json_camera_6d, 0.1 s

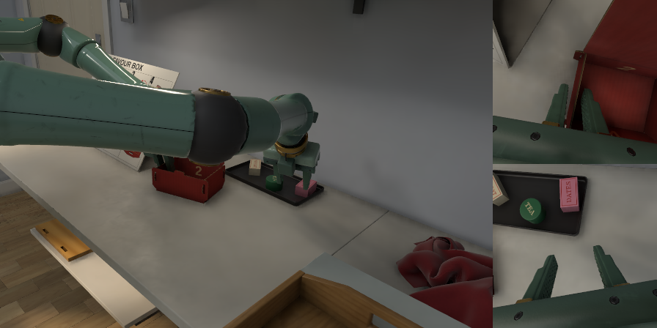R 106 38 901, 13 62 77, 93 20 -31, 52. L -210 9 1038, 9 71 70, 91 22 -35, 20. Base. Camera 478, 6 -92 -39
{"right": {"position": [0.106, 0.038, 0.901], "rotation": [0.351, -0.757, 0.551, 0.928, 0.201, -0.315], "gripper": 0.052}, "left": {"position": [-0.210, 0.009, 1.038], "rotation": [0.403, -0.664, 0.629, 0.911, 0.224, -0.347], "gripper": 0.020}, "base": [0.000, 0.000, 0.000]}

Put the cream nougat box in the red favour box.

{"right": {"position": [0.113, 0.063, 0.911], "rotation": [0.369, -0.755, 0.542, 0.917, 0.201, -0.345], "gripper": 0.052}, "left": {"position": [-0.212, -0.022, 1.014], "rotation": [0.461, -0.650, 0.605, 0.880, 0.247, -0.405], "gripper": 0.020}, "base": [0.000, 0.000, 0.000]}
